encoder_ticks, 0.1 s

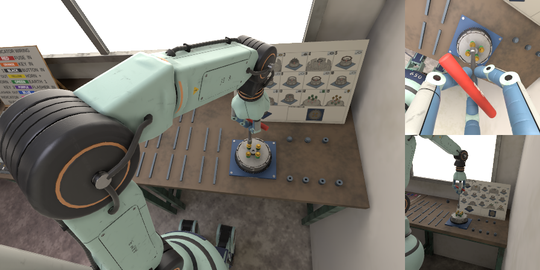R joints 30 5 107 5 60 61, 357 -201 240, 0 0 -100, -5 -100 0, 5, tips 0 -9 146, 10 6 146, -9 5 146. Torso joints 236. Base. Camera 21 -212 810, 45 23 -87, 15 -97 -18
2387,2103,3270,2109,2726,2741,5,0,-9,146,10,6,146,-9,5,146,236,0,0,2048

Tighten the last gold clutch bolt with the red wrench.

2396,2099,3271,2111,2730,2476,0,0,0,141,-3,-2,138,4,-2,139,236,0,0,2048
